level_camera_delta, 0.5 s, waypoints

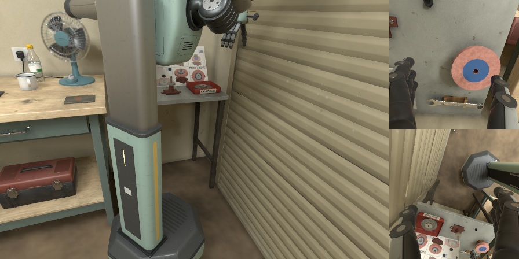R 202 110 1103, -1 100 -1, -69 -1 -73, 126, tips 0 -75 145, 23 74 147, 0 74 147, -23 74 147. L -370 354 1419, 0 100 -1, -93 0 -37, 126, tips 0 75 145, 23 -74 147, 0 -74 147, -23 -74 147. Base. Camera 1326, 3 46 89, 100 -6 0

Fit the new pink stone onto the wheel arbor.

R500500500500500500500r500500500 L440519488500500501500t500500500i500500500m500501500r500500500 B500500500
